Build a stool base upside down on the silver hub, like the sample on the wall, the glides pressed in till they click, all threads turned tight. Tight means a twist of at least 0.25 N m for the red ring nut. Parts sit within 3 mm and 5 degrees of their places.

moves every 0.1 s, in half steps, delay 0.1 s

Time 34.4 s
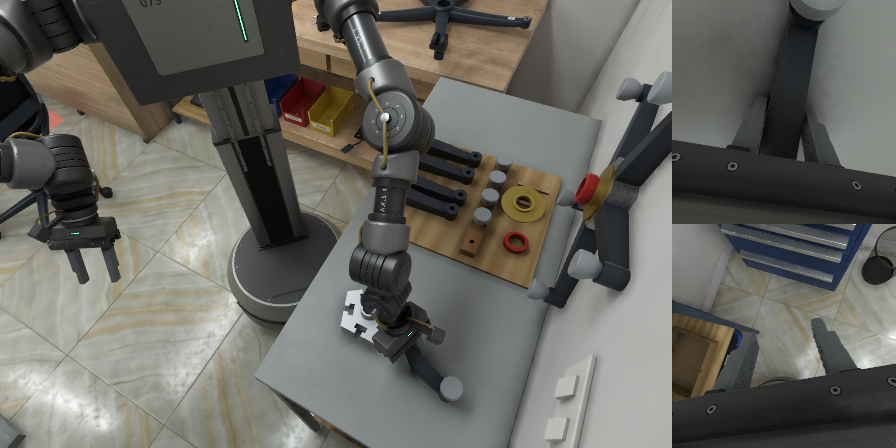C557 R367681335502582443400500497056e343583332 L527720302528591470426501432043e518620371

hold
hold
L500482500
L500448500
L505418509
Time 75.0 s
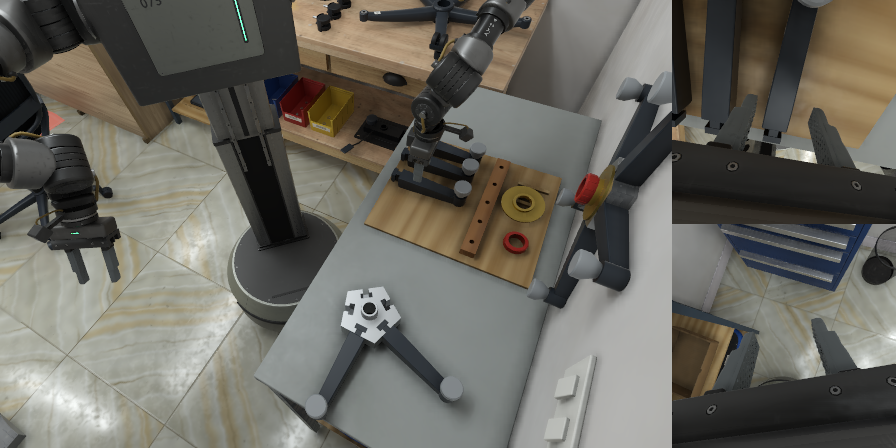C557 R367681335502582443400500497056e343583332 L542702416500600500455500411055e583605453

L500552500
L500572500500502500500e494528481
L501572502
L502552499
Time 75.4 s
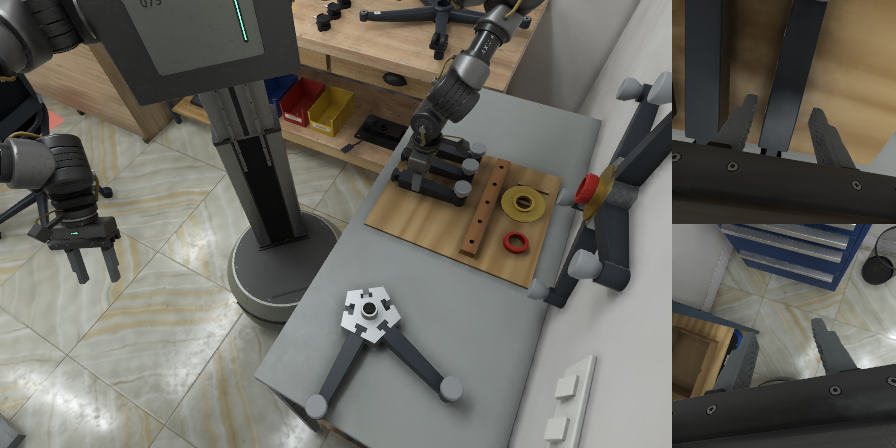C557 R367681335502582443400500497056e343583332 L542715416500600500454500411055e582611449

L501530502
hold
hold
hold
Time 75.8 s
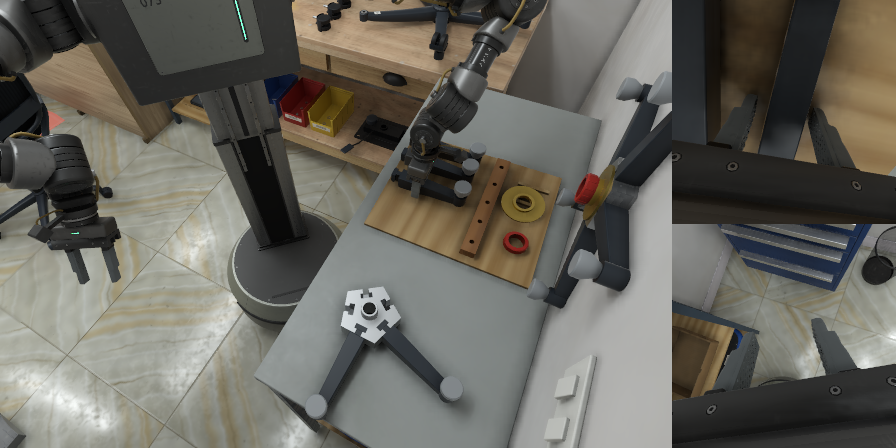C557 R367681335502582443400500497056e343583332 L542719417500600500454500411055e581613449

L499500498500500500466
hold
hold
hold
hold
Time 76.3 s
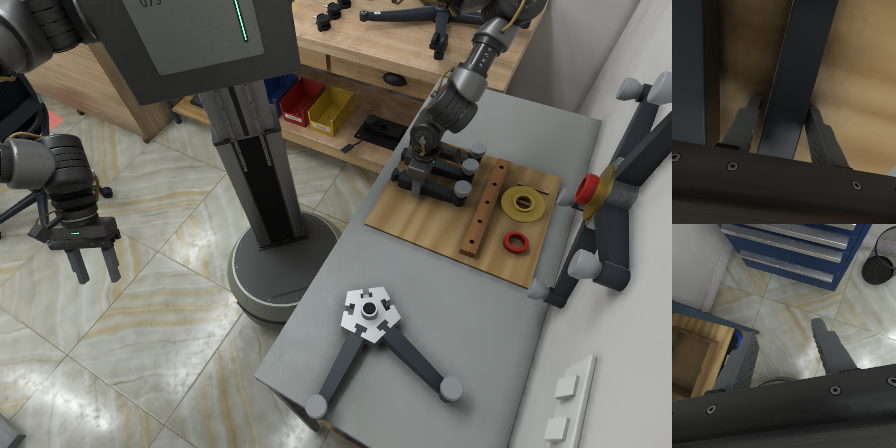C557 R367681335501582443400500497056e343583332 L542719416500600500454500411034e581613449

hold
L500486500
L500462500
L498434494500498500500
